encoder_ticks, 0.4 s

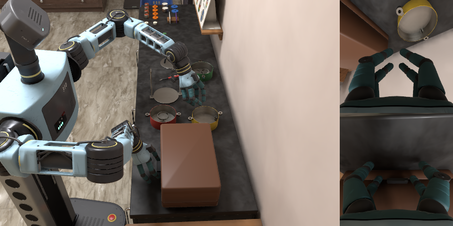R joints 98 6 -123 112 58 -63 18, 405 30 35, 42 7 -91, -17 99 0, 91, tips 19 -54 131, 19 53 131, -19 40 133, -19 -41 133. L joints 105 72 -110 107 -91 53 97, 549 294 171, 46 -24 -86, 47 88 0, 12, tips 18 14 131, 19 -14 131, -19 -14 131, -19 14 131. Torso joints 711. Base. Camera 577 -706 1013, -11 73 -68, 99 15 0
3169,2120,654,3317,2706,1335,2257,91,19,-54,131,19,53,131,-19,40,133,-19,-41,133,3244,2871,802,3263,1013,2648,3151,12,18,14,131,19,-14,131,-19,-14,131,-19,14,131,711,0,0,2048

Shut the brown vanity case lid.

3178,2122,660,3356,2693,1309,2293,91,19,-54,131,19,54,131,-19,54,131,-19,-54,131,3244,2871,801,3263,1013,2647,3151,13,18,14,131,19,-15,131,-19,-14,132,-19,14,132,711,0,0,2048
